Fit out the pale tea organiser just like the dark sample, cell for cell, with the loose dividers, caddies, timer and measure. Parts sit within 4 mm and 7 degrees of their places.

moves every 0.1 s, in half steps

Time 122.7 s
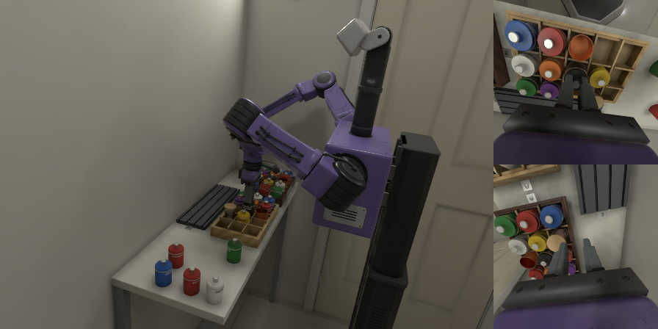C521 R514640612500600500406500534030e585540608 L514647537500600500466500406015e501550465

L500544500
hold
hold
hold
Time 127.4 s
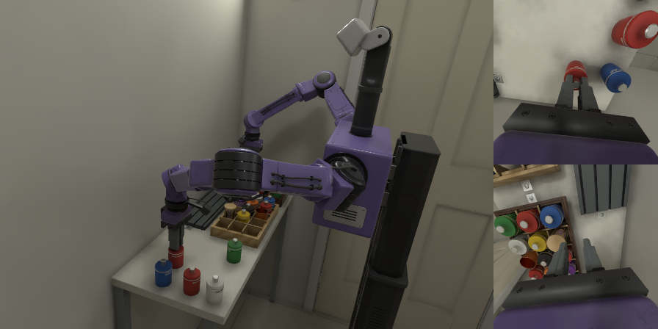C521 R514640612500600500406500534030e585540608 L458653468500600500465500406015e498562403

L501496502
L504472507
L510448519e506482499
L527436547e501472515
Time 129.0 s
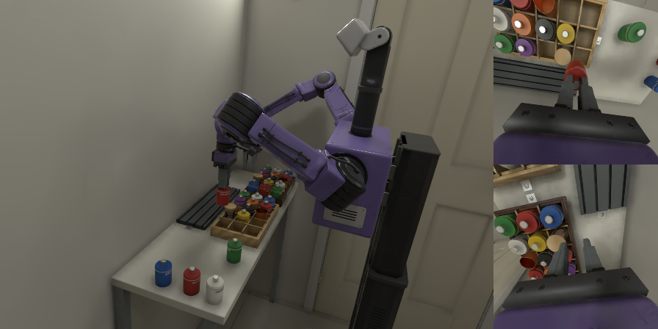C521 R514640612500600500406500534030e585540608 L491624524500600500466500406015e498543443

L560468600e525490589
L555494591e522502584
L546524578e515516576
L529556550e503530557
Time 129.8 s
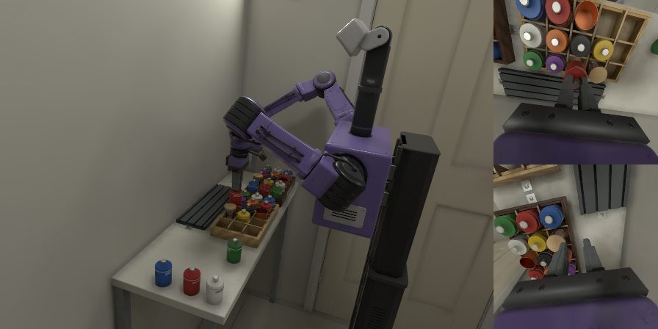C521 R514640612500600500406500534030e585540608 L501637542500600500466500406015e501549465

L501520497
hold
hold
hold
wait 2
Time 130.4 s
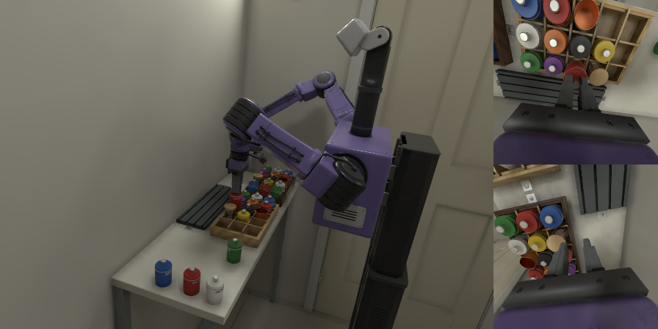C521 R514640612500600500406500534030e585540608 L501639542500600500465500406015e501550465

L498526501
L498552501e492528511
L500568500e490540515
L502564499
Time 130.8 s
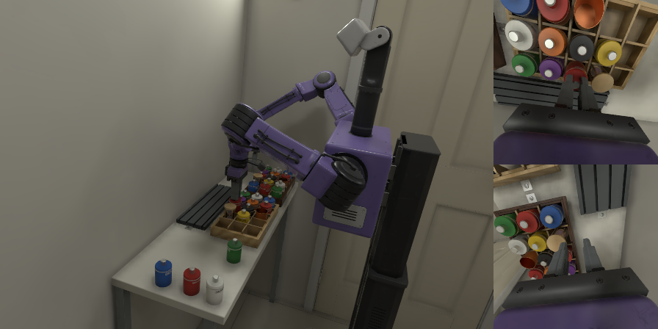C521 R514640612500600500406500534030e585540608 L501647542500600500465500406015e500554467

L502544499
hold
hold
L500500500500498500500
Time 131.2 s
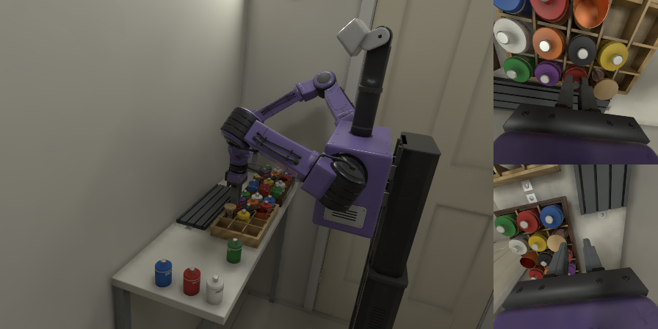C521 R515640612500600500406500534030e585540608 L501651542500600500465500406015e500557468

hold
hold
L499502498500500500515
hold
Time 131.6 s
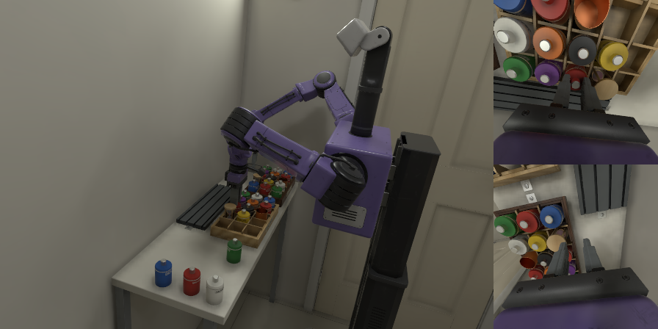C521 R514640612500600500406500534030e585540608 L501651542500600500466500406030e500557468

hold
hold
L500494500
L500466500
L499434494
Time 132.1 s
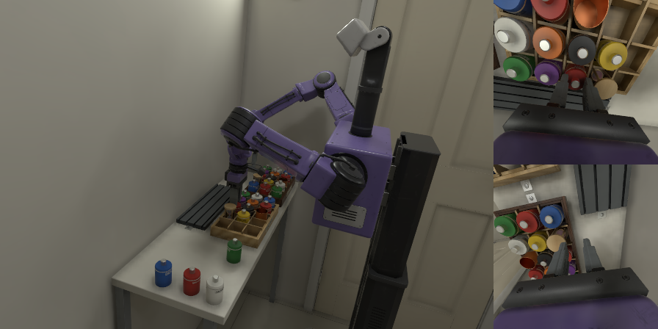C521 R514640612500600500406500534030e585540608 L501650542500600500466500406030e500556467

L501416468e501448452
L503422433e496444425
L503456399e489454404
L503492378e487466394
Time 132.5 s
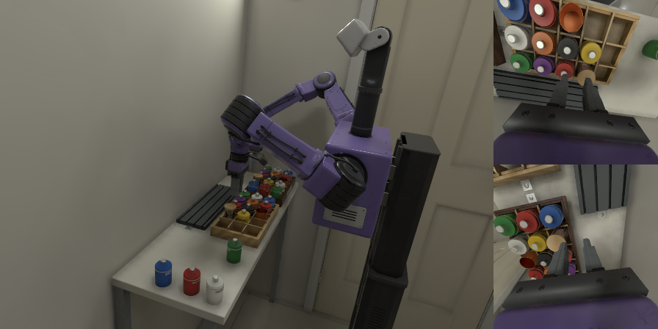C521 R515640612500600500406500534030e585540608 L501637532500600501466500406030e500546456

L504518367e487480391
L503528365e492490391
L503530365e498496386
L505530364e503504383
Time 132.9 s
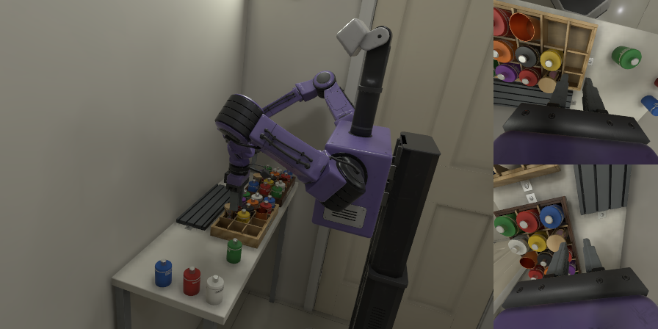C521 R514640612500600500406500534030e585540608 L501640508500600501466501406030e498543435

L505528364e510510379
L505528368e518514380
L506524388e522518396
L506520413
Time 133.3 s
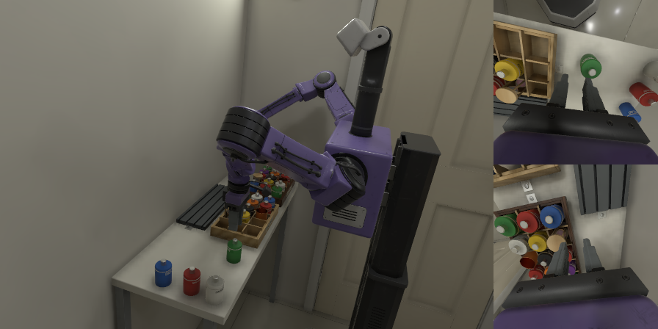C521 R514640612500600500406500534030e585540608 L502645485500600501466501406030e501546414

L504514448
hold
hold
hold
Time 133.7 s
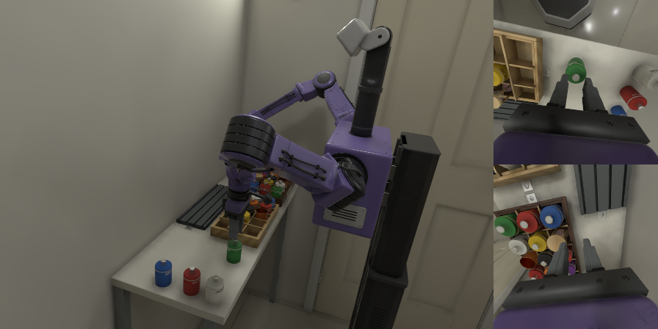C521 R514640612500600500406500534030e585540608 L502647479500600500466500406030e502547407

hold
hold
hold
hold
L500524500
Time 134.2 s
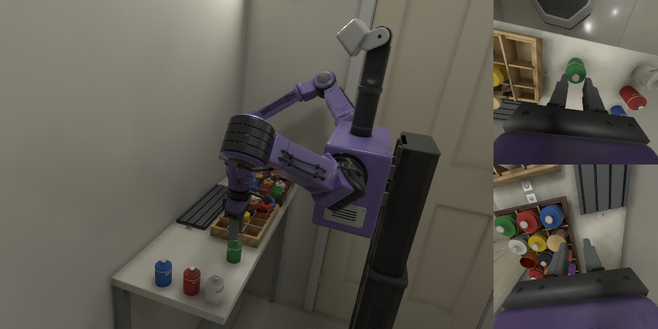C521 R514640612500600500406500534030e585540608 L502647479500600500466500406030e502547408

L501544497500502500500
L501542497
hold
L500504500501500502500
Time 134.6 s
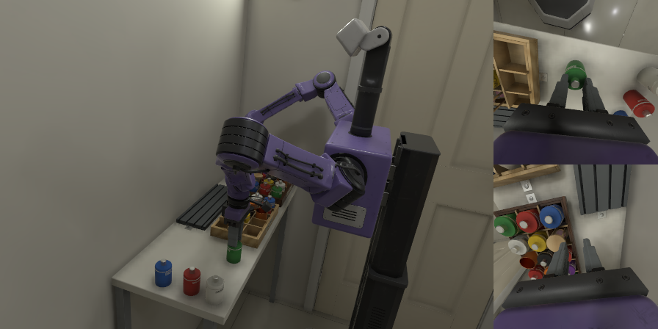C521 R514640612500600500406500534030e585540608 L502653479500600500465500406030e500549410

hold
hold
L500500500500500500479
hold
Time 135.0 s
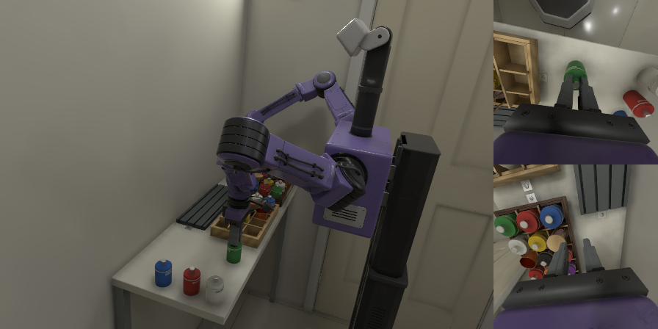C521 R514640612500600500406500534030e585540608 L503653479500600500465500406015e500549410

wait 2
L500496500
L502474504e508494489
L506448511
L516428530
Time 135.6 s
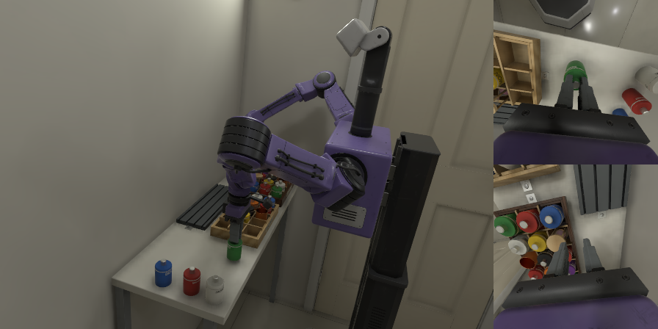C521 R514640612500600500406500534030e585540608 L503649479500600500465500406015e501548409

L527426551
L540442576e500456568
L547462593e492466592
L552476602e491474607
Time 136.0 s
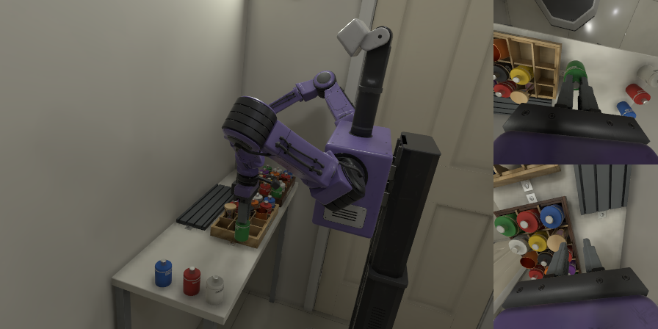C521 R515640612500600500406500534030e585540608 L509638491499600499466499406015e502540420

L551486600e496480607
L542500579e497492588
L529514555
L515514528
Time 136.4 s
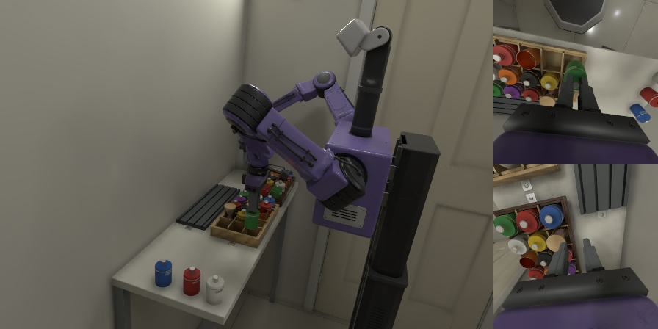C521 R515640612500600500406500534030e585540608 L517637506500600499465499406015e502538437

hold
hold
hold
hold
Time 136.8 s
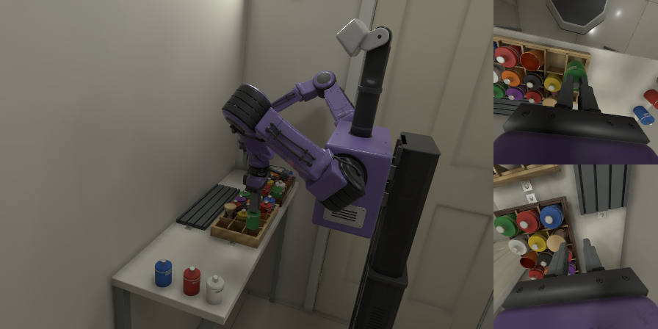C521 R514640612500600500406500534030e585540608 L517638507500600500465500406015e502538438

hold
hold
hold
L499528498
L500554500500498500500
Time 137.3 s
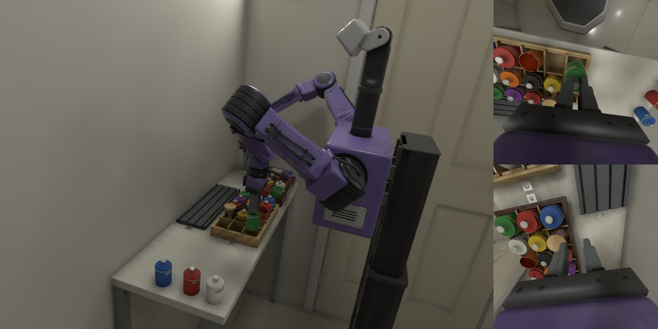C521 R515640612500600500406500534030e585540608 L517641507500600500466500406015e501538439

L500572500e481532533
L500566500e481534528
L502544499e486524516
Le495510507
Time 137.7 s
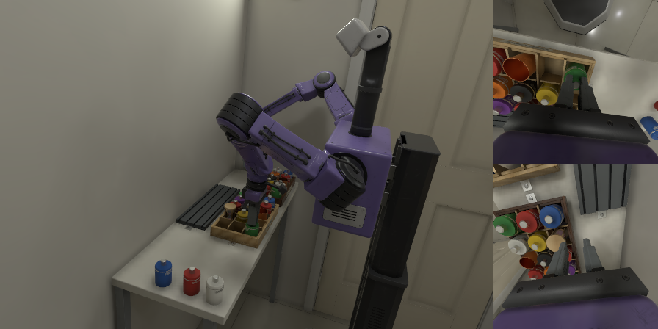C521 R514640612500600500406500534030e585540608 L517651507500600500466500406015e498544445

hold
hold
hold
L499504498499500498515
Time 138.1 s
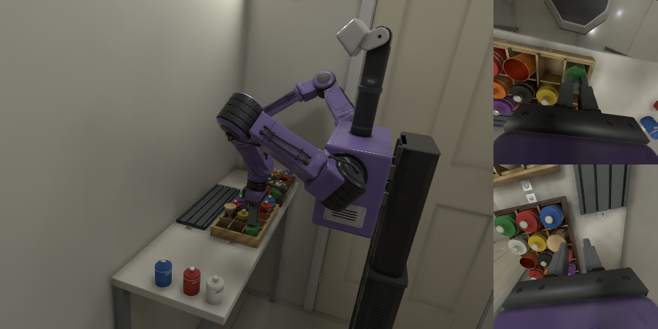C521 R514640612500600500406500534030e585540608 L517651507500600500466500406015e498544445

hold
hold
hold
L500494500
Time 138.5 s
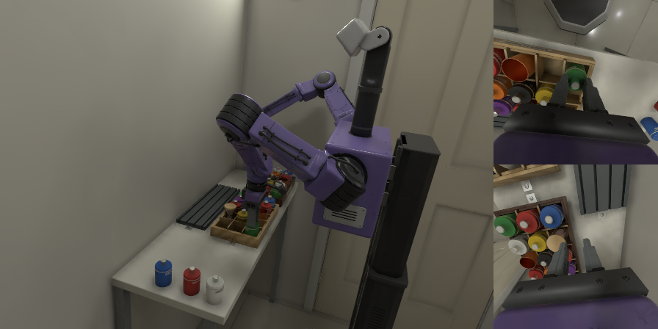C521 R514640612500600500406500534030e585540608 L517652507500600500466500406030e498544445

L499468498
L498440492
L489416472
L482410449e522466400
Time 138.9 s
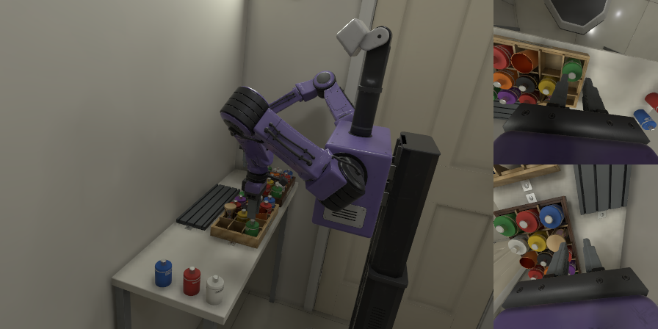C521 R514640612500600500406500534030e585540608 L516641505500600500466500406030e500539439

L470432418e520484376
L462462395500500500500e521504364
L458494382e524522362
L457510380e530538364
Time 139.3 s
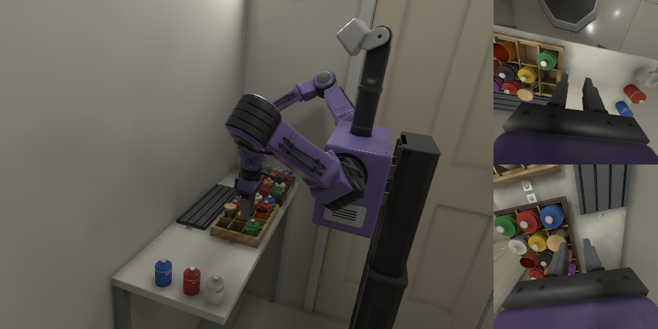C521 R514640612500600500406500534030e585540608 L509634486500600501466501406030e504539415

L458520379e537554365
L458522379e548566365
L460522378e561582368
L459522381e572602376
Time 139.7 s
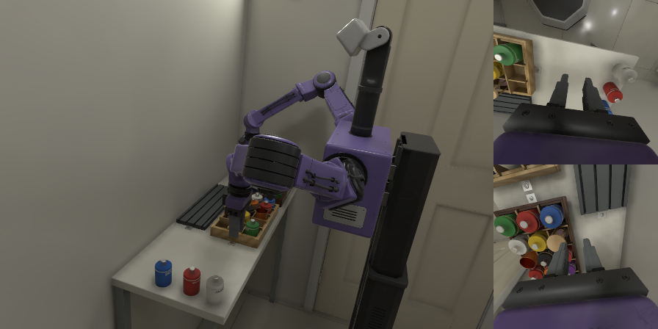C521 R514640612500600500406500534030e585540608 L502638465500600501466501406030e513551390

L465520392e576620392
L468518406e576658409
L471518416e582700436
L466520407e596706463
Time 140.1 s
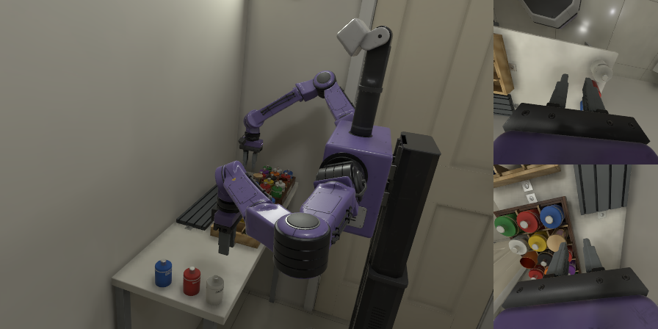C521 R514640612500600500406500534030e585540608 L495641448500600502466502406030e528579371

L464524399e600662483
L472532409496500500500e584602496
L483534434e556558502
L491526466
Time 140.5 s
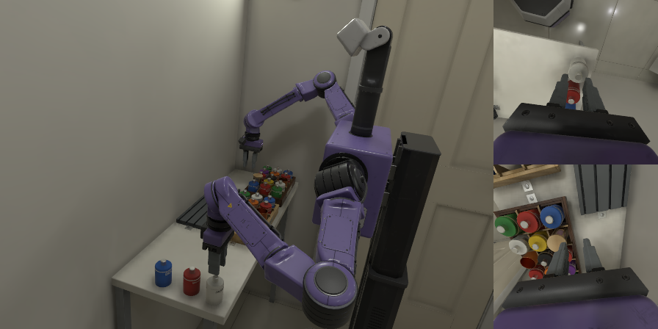C521 R515640612500600500406500534030e585540608 L491646434500600501466501406030e543603370

hold
hold
hold
hold
hold
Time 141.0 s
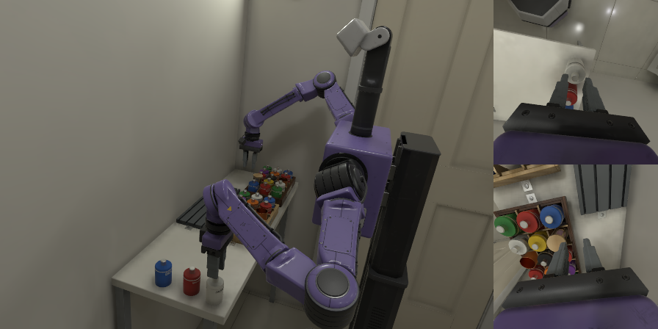C521 R514640612500600500406500534030e585540608 L490647433500600500466500406030e544605370

hold
L500524500
L500544500
L500542500
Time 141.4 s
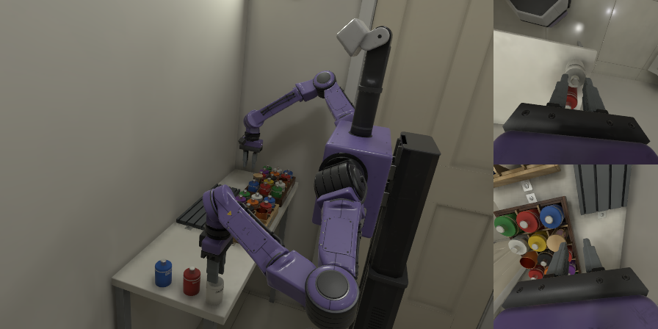C521 R514640612500600500406500534030e585540608 L490650433500600500466500406030e545606370

L500522500
hold
hold
hold
L500500500500500500479
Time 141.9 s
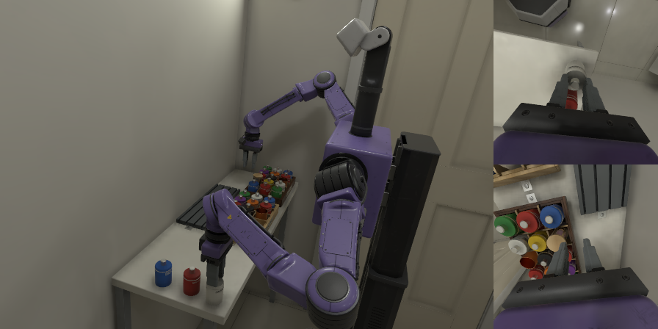C521 R514640612500600500406500534030e585540608 L490653433500600500466500406030e546607370

hold
hold
hold
L502484504e494496501
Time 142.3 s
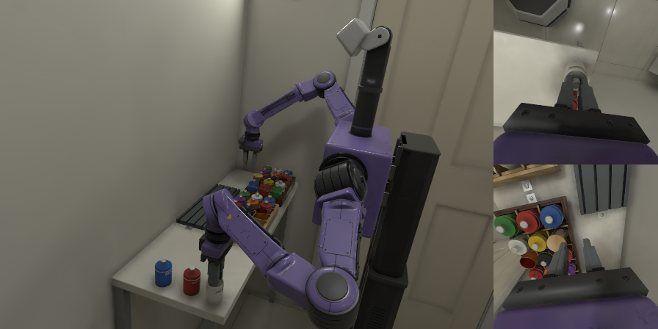C521 R514640612500600500406500534030e585540608 L490653433500600500466500406015e546607370

L505458513e480478497
L511440537e456450494
L523438569e424400493
L535446595e395338504
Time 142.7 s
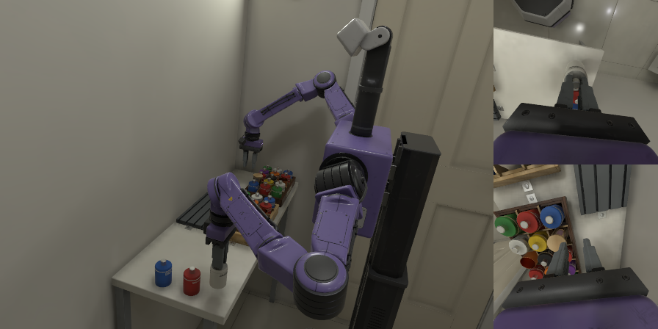C521 R514640611500600500406500534030e585540608 L493643441500600500466499406015e538598370

L539456608e385296534
L541460616e391294567
L543462620
L543464620
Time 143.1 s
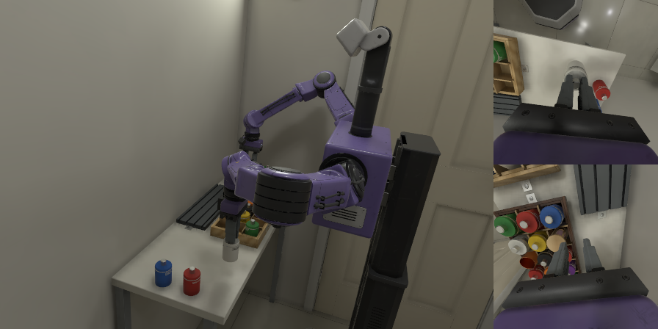C521 R514640612500600500406500534030e585540608 L500636461500600499466498406015e518562380

L543464620
L542462618
L544462617e462424624
L544462617e472440622
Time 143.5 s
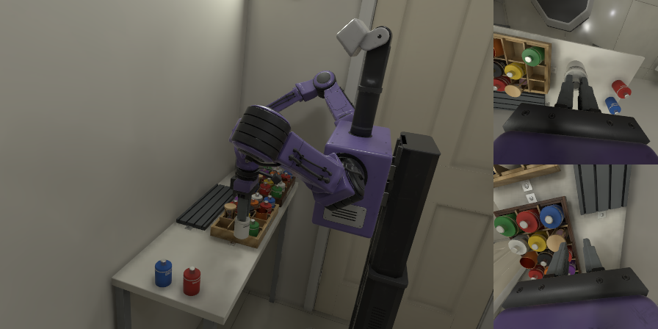C521 R514640612500600500406500534030e585540608 L508629482500600499466499406015e508542403

L545462619e481450621
L543464620e490458618
L542466618e497468617
L542478613e499480614
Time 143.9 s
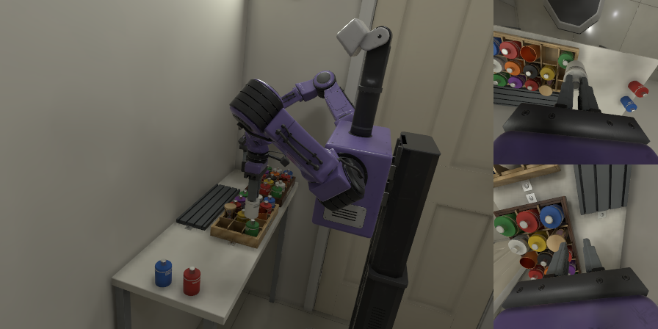C521 R514640612500600500406500534030e585540608 L516623503500600499466499406015e506533426

L539500608e499492614
L533530591e496508604
L524558566e491522589
L514572543e488528567
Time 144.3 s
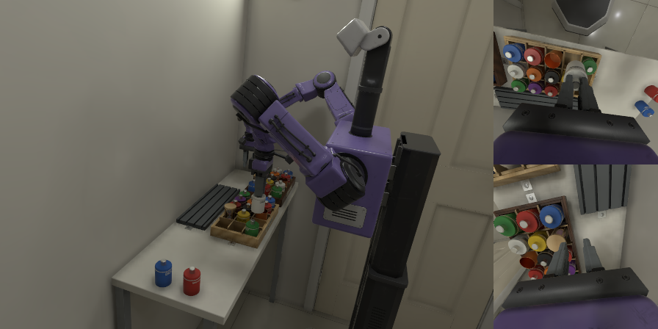C521 R515640612500600500406500534030e585540608 L521630518500600499466499406015e505533445

L507572521e487530548
L502554508
L501530502
hold
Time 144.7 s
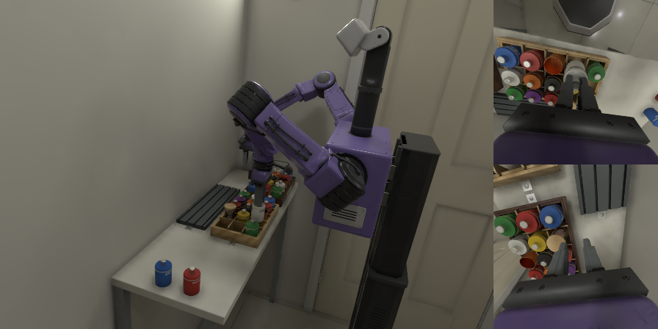C521 R514640612500600500406500534030e585540608 L522638520500600500466500406015e504538452

L500502500
hold
hold
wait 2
L500526500
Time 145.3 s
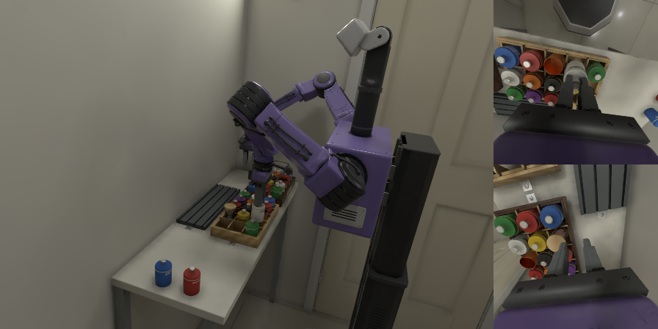C521 R514640612500600500406500534030e585540608 L522639520500600500466500406015e504538452

L500552500
L500568500e489532531
L498564501e487532527
L499542498
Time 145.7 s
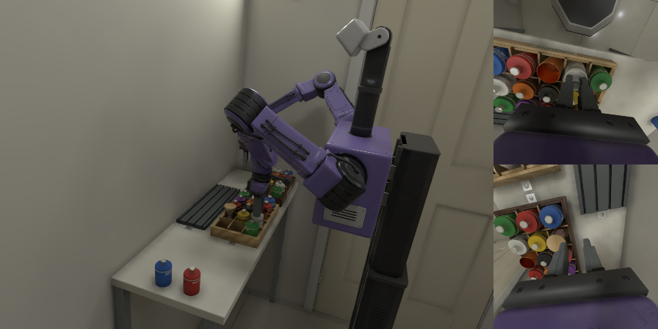C521 R514640612500600500406500534030e585540608 L522650520500600500466500406015e502542457

L501520497
L502504499
hold
hold
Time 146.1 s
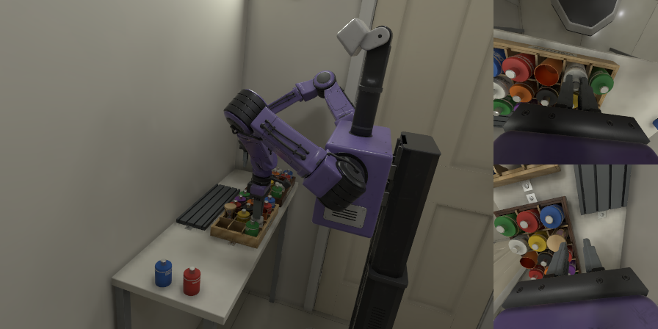C521 R515640612500600500406500534030e585540608 L522651520500600500466500406015e502543458

L500500500500500500515
hold
hold
hold
L500494500
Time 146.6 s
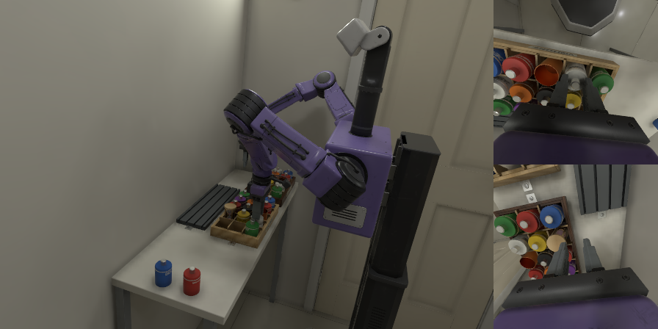C521 R514640612500600500406500534030e585540608 L522651520500600500466500406030e502543458

L496468497
L491440491
L470426469e501470429
L447434442e493478402
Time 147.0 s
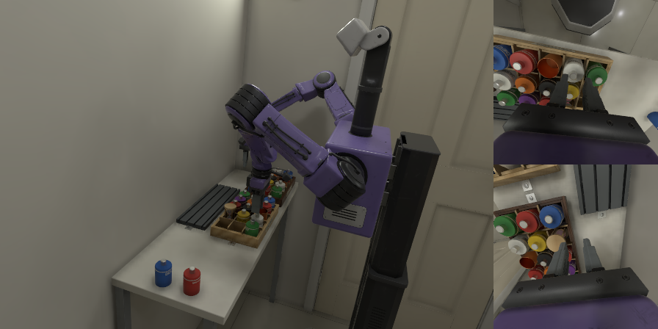C521 R514640612500600500406500534030e585540608 L520643518500600500466500406030e503539452

L425462420e487496387
L414490407e487510387
L410508403e489522390
L410514403e495526392
